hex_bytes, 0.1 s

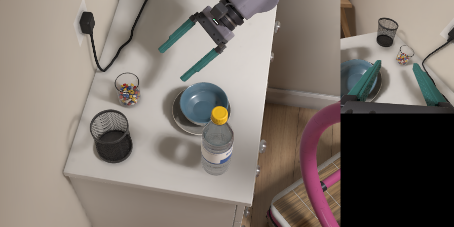R -26 960 714, -75 52 -40, -57 -22 79, 72. Camera 1933, -3 86 52, 100 4 0

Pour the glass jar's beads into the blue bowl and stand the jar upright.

7F484D8517CB86F8B2187
